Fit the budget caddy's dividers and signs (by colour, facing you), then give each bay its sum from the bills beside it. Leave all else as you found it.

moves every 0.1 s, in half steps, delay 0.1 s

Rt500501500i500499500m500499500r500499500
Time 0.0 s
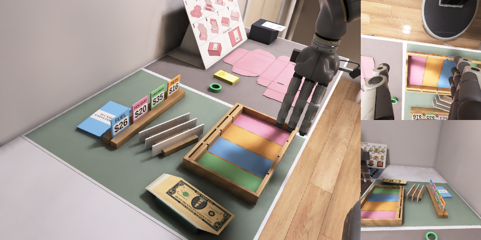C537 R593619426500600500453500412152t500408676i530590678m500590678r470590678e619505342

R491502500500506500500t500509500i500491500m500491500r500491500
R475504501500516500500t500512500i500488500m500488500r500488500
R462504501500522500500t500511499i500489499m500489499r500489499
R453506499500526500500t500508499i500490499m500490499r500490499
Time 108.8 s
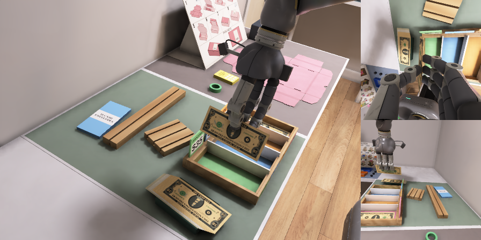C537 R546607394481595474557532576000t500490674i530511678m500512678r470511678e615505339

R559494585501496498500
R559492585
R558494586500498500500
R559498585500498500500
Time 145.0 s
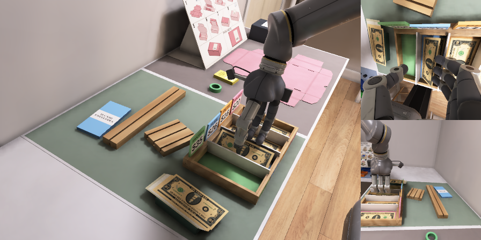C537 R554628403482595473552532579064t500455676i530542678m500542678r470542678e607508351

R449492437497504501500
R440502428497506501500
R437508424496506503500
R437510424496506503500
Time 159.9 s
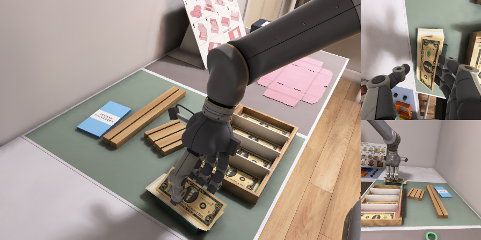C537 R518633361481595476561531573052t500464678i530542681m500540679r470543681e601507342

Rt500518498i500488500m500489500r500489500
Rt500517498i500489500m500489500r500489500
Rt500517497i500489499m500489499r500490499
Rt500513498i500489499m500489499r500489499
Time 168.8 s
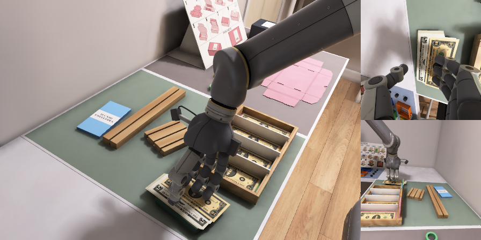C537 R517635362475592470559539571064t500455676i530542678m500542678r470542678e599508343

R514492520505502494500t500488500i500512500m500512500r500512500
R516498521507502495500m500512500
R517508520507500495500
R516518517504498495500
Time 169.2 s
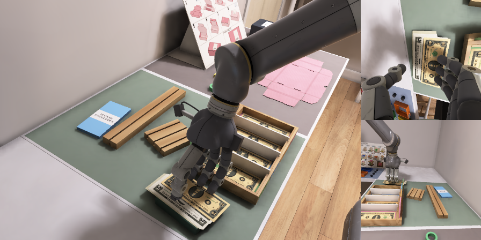C537 R520635366478594474561534572083t500446676i530552678m500552678r470552678e600507343

R511528514504500497500
R505532509
R502528501501500498500
R496518494i500503500e492504512
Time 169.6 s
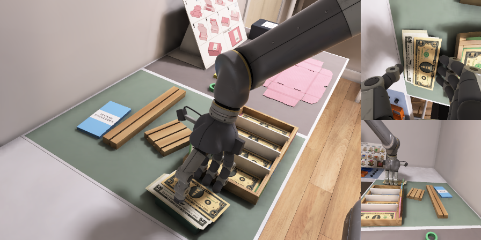C537 R522640368480595476561531573087t500444676i530551678m500554678r470554678e597508345

R492508489i500505500
R493486492
R495470493
R496474494
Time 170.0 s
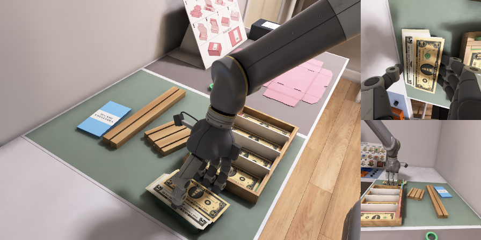C537 R521640366480595476561531573087t500444676i530555678m500554678r470554678e598508345

R493482492i500500499
R486478487
R485472481
R489480486
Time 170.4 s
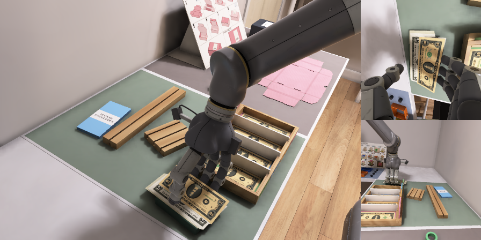C537 R519635364480595476561531573087t500444676i530555678m500554678r470554678e600507342

Ri500500501
hold
hold
hold
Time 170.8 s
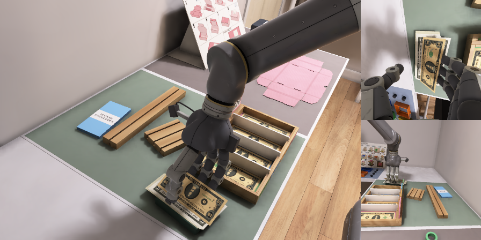C537 R518633363480595476561531573087t500444676i530555678m500554678r470554678e600507342

Rt500512500i500490500m500488500r500489500
Rt500519500i500488500m500489501r500490501
Rt500518501i500492502m500489501r500493502
Rt500517501i500493503m500490501r500494503
Rt500516500i500493502m500490500r500493502
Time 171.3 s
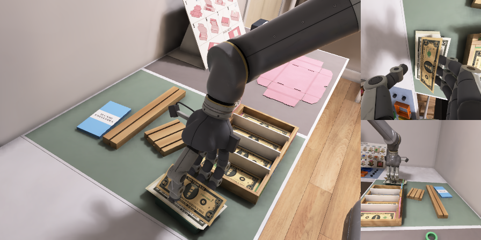C537 R518633363480595476561531573061t500459677i530545679m500543679r470546679e600507342

Rt500517499i500490501m500490500r500491501
Rt500517499i500489500m500490500r500489500
Rt500517498i500489500m500490500r500489500
Rt500517497i500489499m500490499r500489499
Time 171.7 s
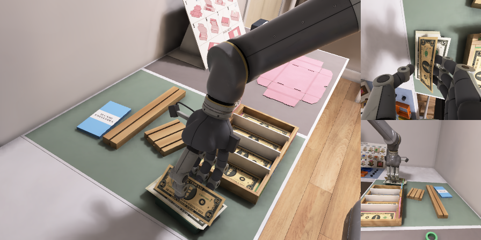C537 R518633363480595476561531573032t500477676i530535681m500532679r470536681e600507342

Ri500489499m500489499r500489499
Ri500489499m500489499r500489499
Ri500490499m500490499r500490499
Ri500490499m500489498r500490499
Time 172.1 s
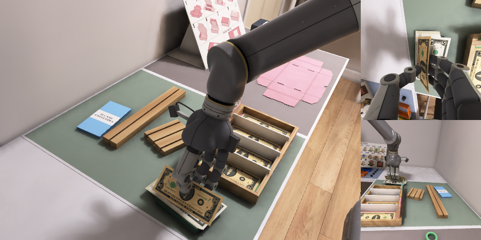C537 R518633363480595476561531573006t500491674i530522680m500520678r470523680e600507342

Ri500490498m500489497r500490498
Rm500491497r500492498
R500496500i500495499m500492498r500495499
R502472501
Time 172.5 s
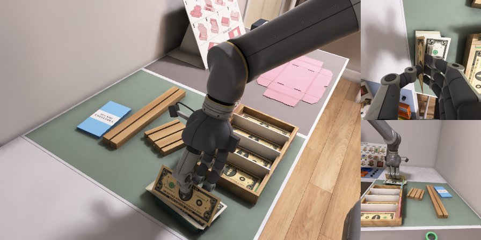C537 R518633363480595476561531573000t500491674i530512678m500513677r470512678e600507342

R503444504500498500500
R513420511500496500500
R523412522500494500500
R541420540500494500500
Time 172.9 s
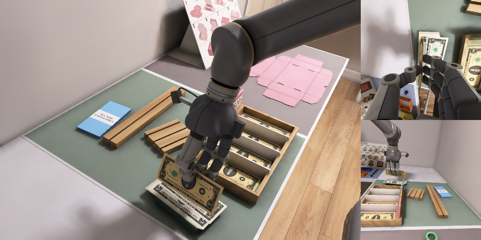C537 R520619364481595476560531574000t500490674i530511678m500512678r470511678e609505337

R555436556498494499500
R566458566498494499500
R570480570498494499500
R570508570498494499500
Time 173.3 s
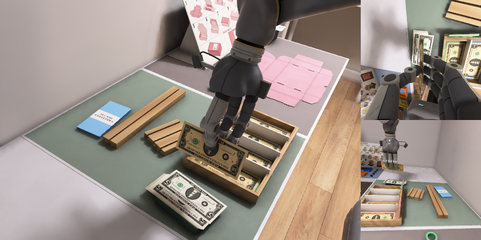C537 R532607377481595475556531577000t500490674i530511678m500512678r470511678e616504335

R564536565498494499500
R546564547498492499500
R527580527500494500500
R511578510
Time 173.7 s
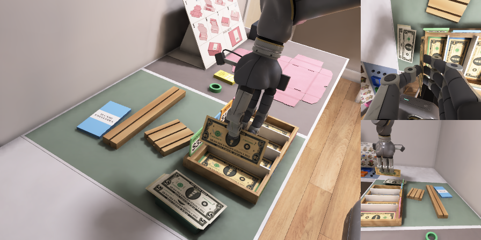C537 R544617389482594472552533579000t500490674i530511678m500512678r470511678e611505341

R503564499
R499552493
R495544493
R496526494500498500500
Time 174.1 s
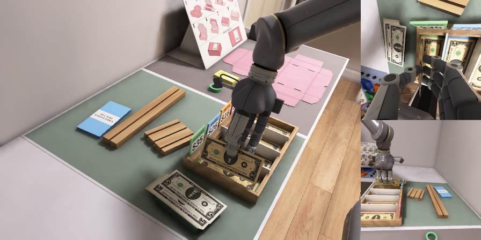C537 R545631388482595473551533579000t500490674i530511678m500512678r470511678e606507346

hold
hold
hold
hold
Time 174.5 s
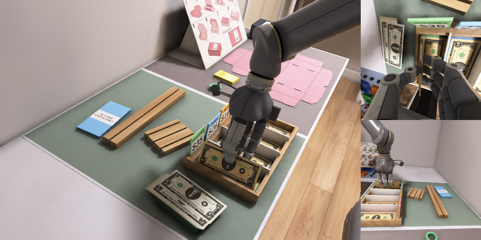C537 R544633388482594472551533580000t500490674i530511678m500512678r470511678e606507346

Rt500492502i500505500m500504500r500505500
Rt500481502i500513500m500513500r500513500
Rt500469501i500517500m500523500r500521500
Rt500471500i500523500m500525500r500520500
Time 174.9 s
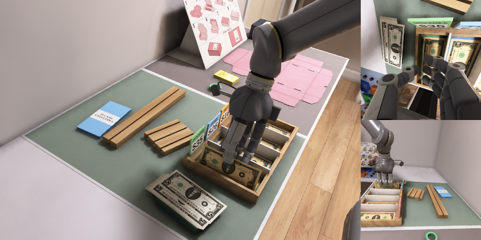C537 R544633388482594472551533580023t500476676i530520678m500522678r470521678e606507346

Rt500479499i500520500m500521500r500521500
Rt500489500i500516500m500512500
Rr500509500
hold
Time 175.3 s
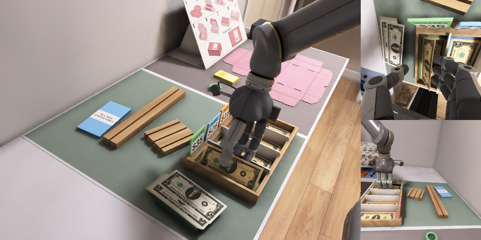C537 R544633388482594472551533580062t500456676i530540678m500542678r470541678e606507346

R500496500i500502500
R498476499
R491460491500502500500
R467472468499506502500
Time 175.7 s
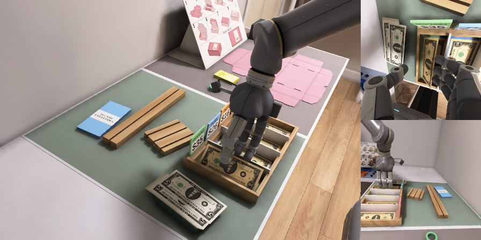C537 R543628387482594473551533579063t500456676i530542678m500542678r470542678e608506344

R441494444496508503500
R430510434496508503500
R429516432496508503500
R429520432496510505500
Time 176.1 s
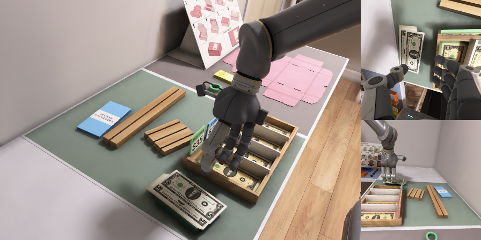C537 R529629373479594471556535575064t500456676i530542678m500542678r470542678e605506342

R430524434496510505500
R443528448496508503500
R462528464496506503500
R480518481
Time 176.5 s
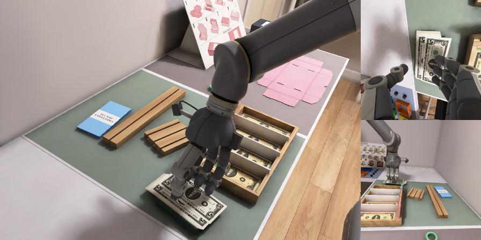C537 R516635362476592470559538571064t500455676i530542678m500542678r470542678e599508343

hold
hold
hold
hold
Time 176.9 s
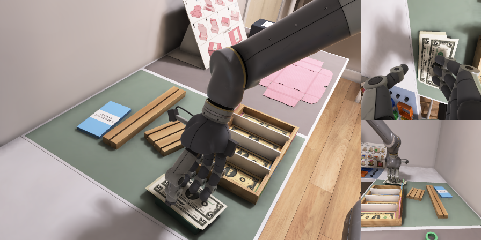C537 R516635361475592470559539570064t500455676i530542678m500542678r470542678e598508344

hold
R506496510504500497500t500492500i500508500m500508500r500509500
R514494518507500495500t500488500i500513500m500512500r500513500
R516498521507500495500
R517506520507500495500i500507500m500507500
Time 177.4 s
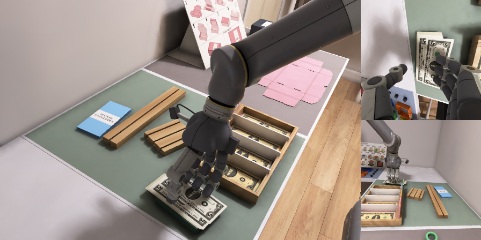C537 R518635364477594473560535572078t500449676i530550678m500550678r470551678e599508343

R514520516504500495500
R512528512504500497500
R506530510
R501526503
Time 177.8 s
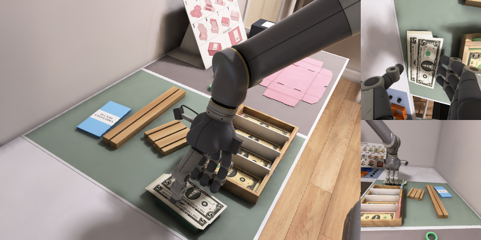C537 R521639367480595476561531573087t500444676i530554678m500554678r470555678e597508344

R495518493
R489506486
R492492489
R496484494
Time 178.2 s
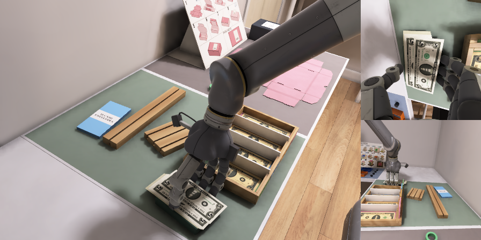C537 R519642365480595476561531573087t500444676i530554678m500554678r470555678e595509345

R495476496
R493472492
R487468485
R483468480
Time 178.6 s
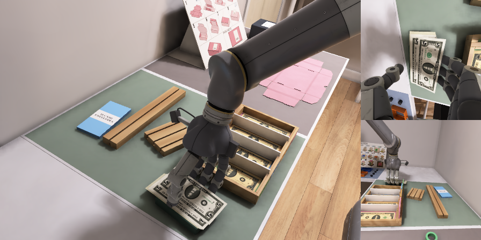C537 R518637364480595476561531573087t500444676i530554678m500554678r470555678e598508342

R489480486
hold
hold
Rt500511500i500488500m500488500r500490500
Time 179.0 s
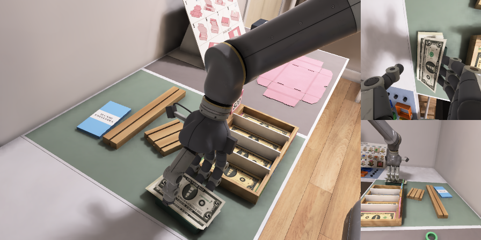C537 R516633362480595476561531573087t500444676i530554678m500554678r470555678e599507341

Rt500519501i500489501m500490501r500489501
Ri500492502m500490501r500493502
Rt500517501i500493502m500491501r500494502
Rt500517500i500492502m500490501r500493502
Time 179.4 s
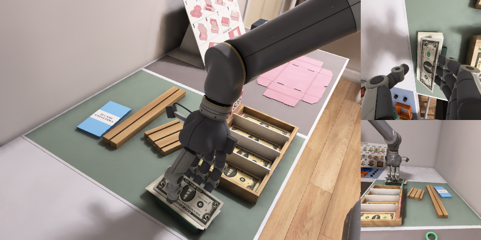C537 R516633362480595476561531573059t500461677i530545680m500543679r470546680e599507341

Rt500517499i500491501m500490500r500491501
Rt500517499i500490501m500490500r500490501
Rt500517498i500489500m500489500r500490500
Rt500516497i500489499m500490499r500490500
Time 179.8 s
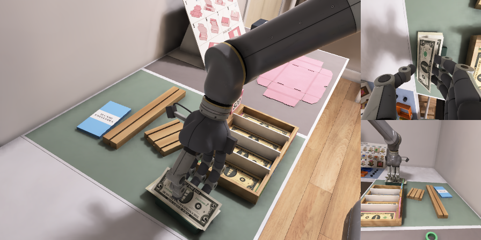C537 R516633362480595476561531573028t500480676i530533681m500531679r470535681e599507341

Ri500489499m500489499r500489499
Rt500507498i500489498m500489498r500489499
Ri500489499m500490499r500489499
Ri500489499m500490499r500489499
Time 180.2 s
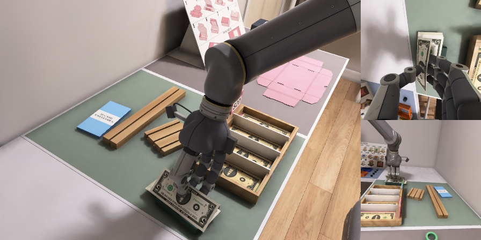C537 R516633362480595476561531573005t500490674i530520680m500519678r470523680e599507341

Ri500490498m500490498r500489498
Rt500501500m500490497r500491498
R500494500i500496499m500493498
R501468503
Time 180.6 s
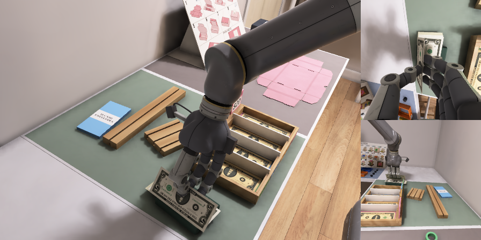C537 R516633362480595476561531573000t500490674i530511678m500512677r470512678e600507341

R507440508500498500500
R523426527
R538426545498496499500
R551436563498496499500
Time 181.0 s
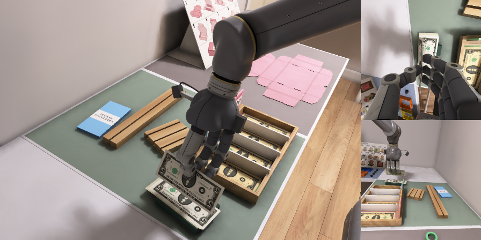C537 R521618367480595476560531574000t500490674i530510678m500512677r470511678e608505338

R560452574500496500500
R563466580500496500500
R567474582499496497500
R569478583499496497500
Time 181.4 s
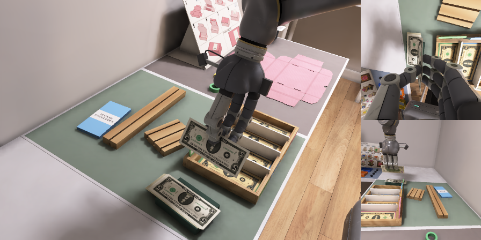C537 R535609384480595475558531576000t500490674i530510678m500512677r470511678e613505338

R569480583
R569482583498496499500
R568484584
R566490584501496498500
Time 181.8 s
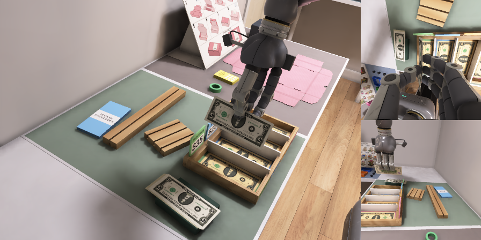C537 R550605403481595474556532577000t500490674i530510678m500512677r470511678e612505342

R565502581501496498500
R563524576500496500500
R556548568500496500500
R541574549500496500500
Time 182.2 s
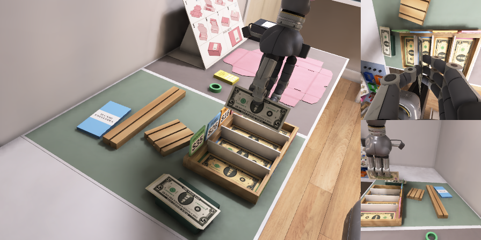C537 R564609419482595473553533578000t500490674i530510678m500512677r470511678e608508352

R523588529500496500500
R508580511
R501564498
R497554492503500499500
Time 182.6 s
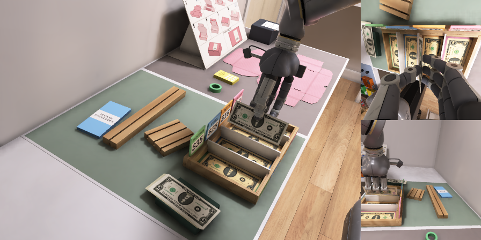C537 R567627423482594472551533579000t500490674i530510678m500512677r470511678e602511360

R495544491
R496524494
hold
hold
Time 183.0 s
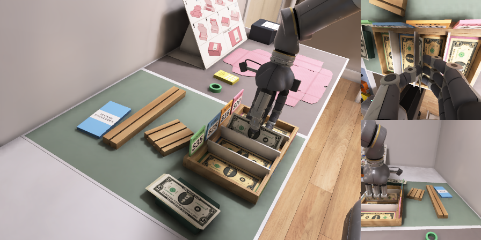C537 R566633422483595473552532579000t500490674i530510678m500512677r470511678e600512362

hold
Rt500496501i500502500m500500501r500501500
Rt500485502i500510500m500510501r500510500
Rt500474501i500517500m500521500r500517500
Rt500470501i500525500r500522500
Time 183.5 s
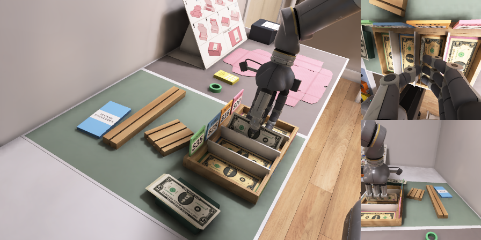C537 R566633422483595473552532579009t500484675i530515678m500515678r470515678e600512362

Rt500475500m500524500r500525500
Ri500518500r500518500
Rt500493500m500510500
Rm500504500
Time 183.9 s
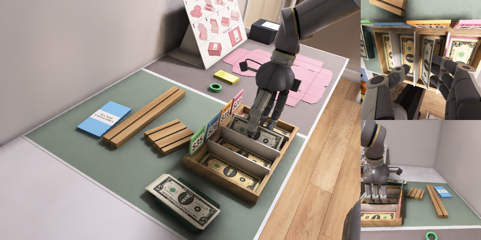C537 R566633422483595473552532579060t500457676i530538678m500540678r470540678e600512362

hold
R498486499
R495464496
R478462476
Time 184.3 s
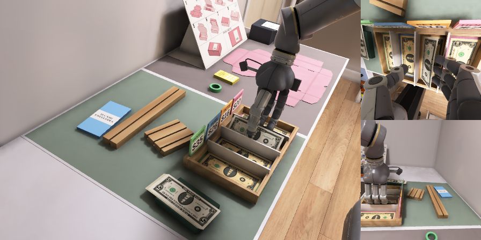C537 R566630422482595473552532579063t500456676i530542678m500542678r470542678e602511360

R457480448499502502500
R439496430497504501500
R435502424497504501500
R436506422497504501500
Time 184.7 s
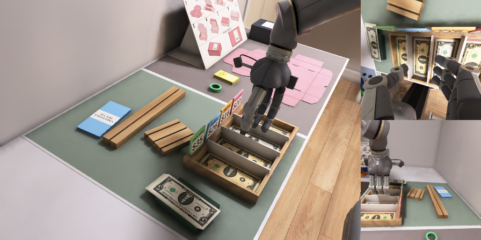C537 R556627410481594473553533578063t500456676i530542678m500542678r470542678e604508352

R436506422496504503500
R435506424498504504500
R435508424499504502500
R435508424497504501500
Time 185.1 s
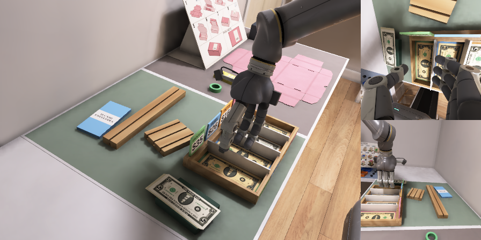C537 R541628392479594472555535576063t500456676i530542678m500542678r470542678e604507346

R435508424496504503500
R437508424496504503500
R438508423498504504500
R435512424498506504500
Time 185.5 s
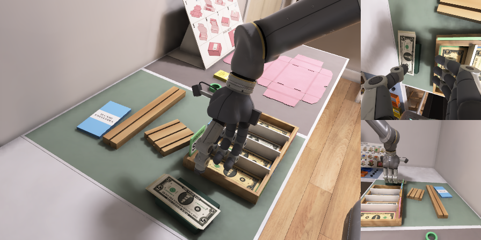C537 R526630375478593471557537573063t500456676i530542678m500542678r470542678e602507343

R437514424496506503500
R445518435496504503500
R456522449
R475518470
